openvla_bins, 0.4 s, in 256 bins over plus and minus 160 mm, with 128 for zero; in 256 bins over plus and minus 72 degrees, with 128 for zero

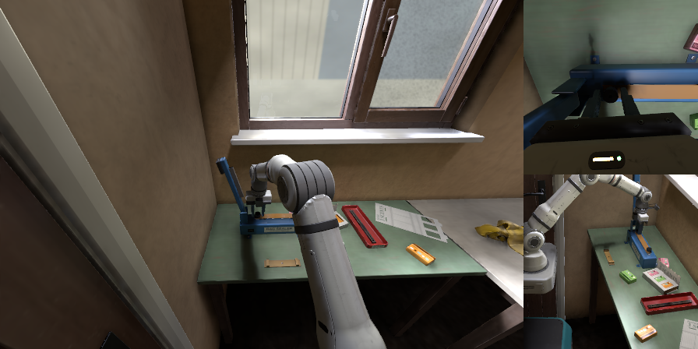R -18 186 831, -4 86 50, 99 -2 11, 36. Camera 688, 0 -86 -51

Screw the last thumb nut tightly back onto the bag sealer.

128 128 128 128 128 128 55
